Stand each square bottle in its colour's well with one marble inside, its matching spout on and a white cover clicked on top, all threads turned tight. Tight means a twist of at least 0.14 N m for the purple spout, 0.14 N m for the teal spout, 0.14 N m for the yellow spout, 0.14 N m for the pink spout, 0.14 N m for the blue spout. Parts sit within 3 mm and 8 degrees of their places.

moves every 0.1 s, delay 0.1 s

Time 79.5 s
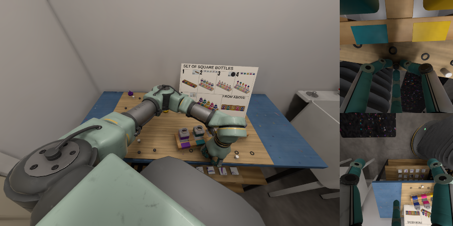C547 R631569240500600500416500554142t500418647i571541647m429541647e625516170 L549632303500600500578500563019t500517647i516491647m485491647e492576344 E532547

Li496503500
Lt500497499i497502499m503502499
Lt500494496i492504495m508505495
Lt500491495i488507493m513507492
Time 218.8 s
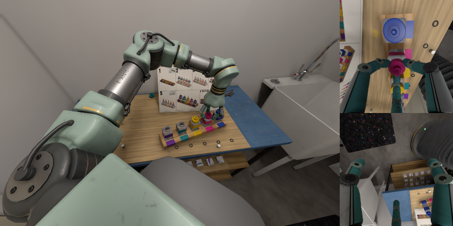C547 R631569240500600500416500554142t500418647i571541647m429541647e625516169 L551609349500600500570500429031t500524646i518487645m478490646e483532348 E532547

L498500499499558500500i483517489m524509488
L498500499499548500500i485518490
L498499500500493500500i486520490m526505488
L499498500i487523489m526501489
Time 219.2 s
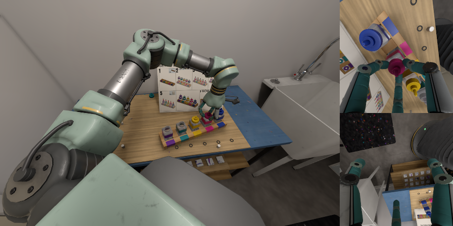C547 R631569240500600500416500554142t500418647i571541647m429541647e625516169 L551609349500600500521500402031t500524646i516483645m477495645e483531348 E532547

hold
hold
Li482521488m522502491
R497497500 Lt500484493i482520488m520502491
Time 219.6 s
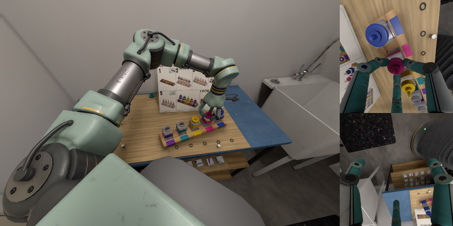C547 R631569240500600500416500554142t500418647i571541647m429541647e625516169 L551609349499600500544500410031t500524646i522487646m481491645e483531348 E532547

R488490502
R477481505 Lt500485494i483520489m519501492
R462468508
R450459511
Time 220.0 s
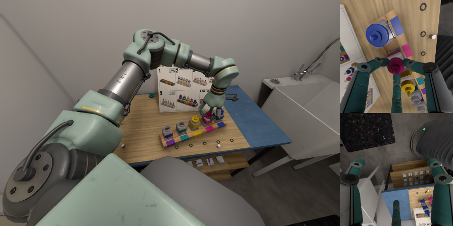C547 R626565241500600500416500554142t500418647i571541647m429541647e624512171 L551609349499600500544500410031t500524646i522487646m481491645e483531348 E532547

R441451513 Li484520489m519499492
R437448514 Lt500486494m519499493
R435446514e476455522
R435446514e474456524 Lm518498493
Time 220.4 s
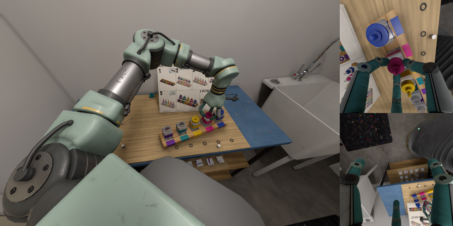C547 R611552245501600500416501554142t500418647i571541647m429541647e619502174 L551609349500600500544500410031t500524646i522487646m482490645e483531348 E532547

R436447514
R439450513
R447458511
R458466509
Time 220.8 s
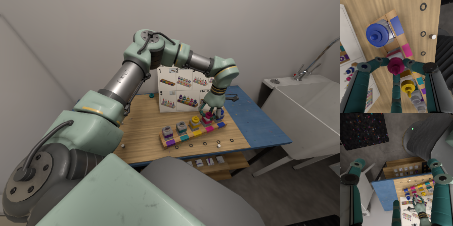C547 R590535249501600500416501554142t500418647i571541647m429541647e608485182 L551609349499600500544500410031t500524646i522488646m482490645e483531348 E532547

R473479505
R486488502
Lm517499494
hold
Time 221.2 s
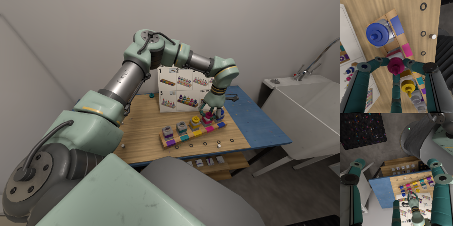C547 R583530251500600500416500554142t500418647i571541647m429541647e604481184 L551609349500600500544500410031t500524646i523488646m482489645e484531348 E532547

hold
R499499500
Lm516498494
hold
R498498500
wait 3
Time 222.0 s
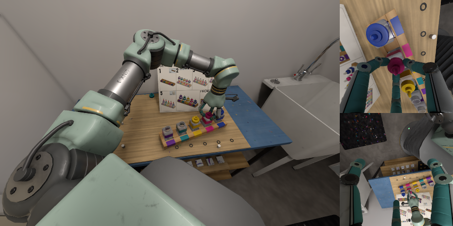C547 R583529251500600500416500554142t500418647i571541647m429541647e604481184 L551609349499600500544500410031t500524646i523488646m482489645e483531348 E532547

Lm515499495
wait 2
L499498499t500493498i491509496m507500498
Lt500501500i499500500m501500500
L499497499t500502500i501499500m499499500
L499495499t500502500i502499500m498498500
L499488499t500503500i503499500m497498500
L498478499500499500500t500506500i506498500m493496500
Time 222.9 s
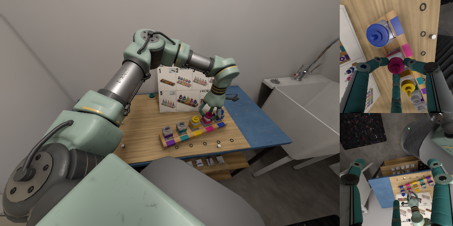C547 R583529251500600500416500554142t500418647i571541647m429541647e603481184 L551608349500600500543500410036t500527647i524486647m480487646e483530348 E532547

L494468501501493500500i505498500m493496500
L486462504501485500500t500504500i503498500m494497501
L468462510502474500500
L450466517503465500500
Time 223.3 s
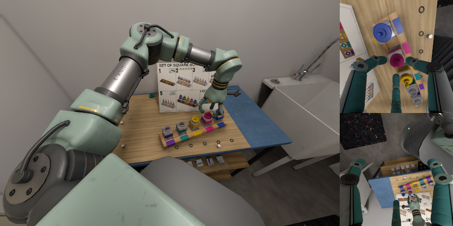C547 R583529251500600500416500554142t500418647i571541647m429541647e603481184 L550601349500600501548501412048t500533647i529484647m473484646e481526347 E532547

L433471524503460500500m499500500
L424476527503458500500
L421480528503457500500
L420483528503457500500m499500500
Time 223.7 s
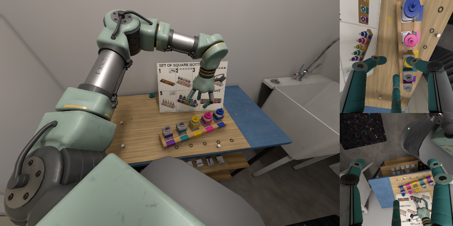C547 R583529251500600500416500554142t500418647i571541647m429541647e604481184 L530591357499600504581503442050t500533647i529483647m472483647e458519348 E532547

L420485528504458500500
L420486528504458500500
L420487528504458500500
L420488528504458499500
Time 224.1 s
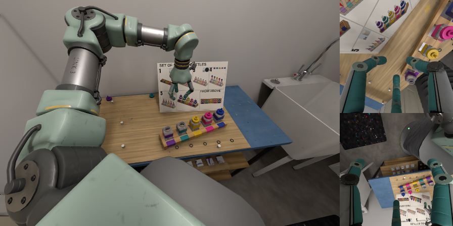C547 R583529251500600500416500554142t500418647i571541647m429541647e604481184 L509587365497600506598504478050t500533647i529483647m471483647e442519346 E532547

L419490528505457499500
L419491527505457498500
L419493527505457498500
L420494528505457497500
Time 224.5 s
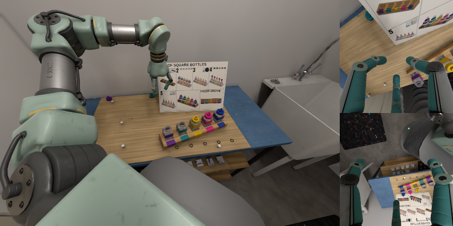C547 R583529251500600500416500554142t500418647i571541647m429541647e604481184 L484584374496599509597502524051t500533647i529483647m471483647e422521341 E532547

L420496528505457497500
L420498528506457497500
L420500528506457497500
L420502529506457497500e468530483
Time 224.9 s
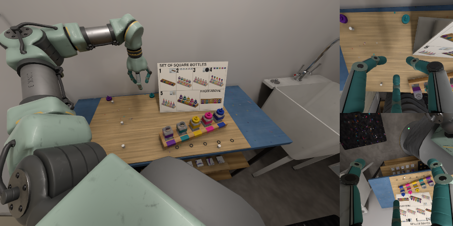C547 R583529251500600500416500554142t500418647i571541647m429541647e604481184 L456582384494599513572495569051t500533647i529483647m471483647e403530332 E532547

L420503529506458496500
L420504530506458496500
L420506530507458496500
L420508530507458496500
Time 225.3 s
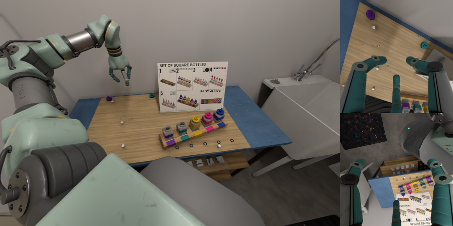C547 R583529251500600500416500554142t500418647i571541647m429541647e604481184 L434584393493599515539489591051t500533647i529483647m471483647e396537328 E532547

L421510530507459495500
L422511530507459495500
L425515529507460495500
L430519527507461495500
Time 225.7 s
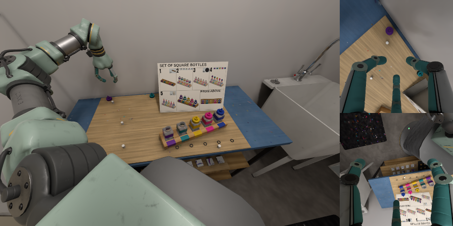C547 R583529251500600500416500554142t500418647i571541647m429541647e604481184 L410587403491598518495482598051t500533647i529483647m471483647e393541326 E532547

L447525520507468496500
L465528513506476497500
L483522506504486498500
hold
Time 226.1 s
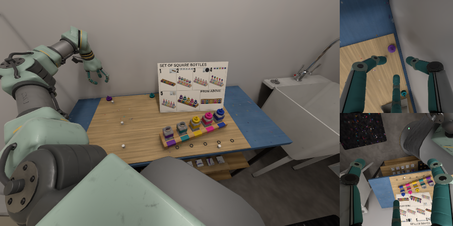C547 R583529251500600500416500554142t500418647i571541647m429541647e604481184 L390596410489597521456476587049t500532647i529483647m471483647e394544327 E532547

Lt500502500
Lt500503500
hold
hold
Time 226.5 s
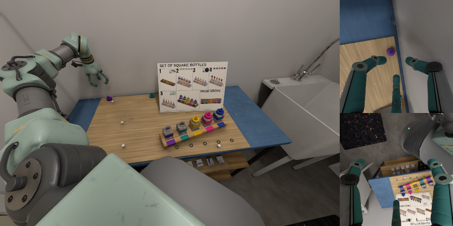C547 R583529251500600500416500554142t500418647i571541647m429541647e604481185 L389598411488597523453475584049t500532646i529483647m471483647e393545328 E532547

Lt500490500i502499500m498499500
Lt500493503
hold
hold
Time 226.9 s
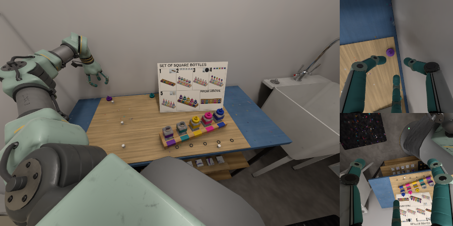C547 R583529251500600500416500554142t500418647i571541647m429541647e604481185 L389598411488597522453475585047t500525648i531482647m470483647e394545328 E532547

hold
Lt500498501
L501497498
Lt500498500
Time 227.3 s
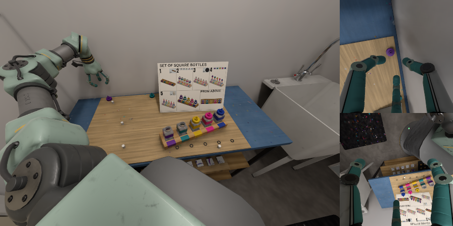C547 R583529251500600500416500554142t500418647i571541647m429541647e605481184 L389598411489597522453476585047t500524650i531482647m469482647e394545328 E532547

hold
hold
hold
hold
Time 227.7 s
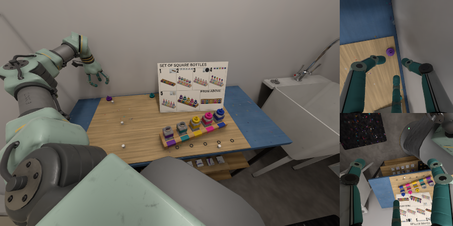C547 R583529251500600500416500554142t500418647i571541647m429541647e605481184 L389598411489597521453476585046t500522650i531482647m469482647e394545328 E532547

hold
hold
L501498498
L502498497
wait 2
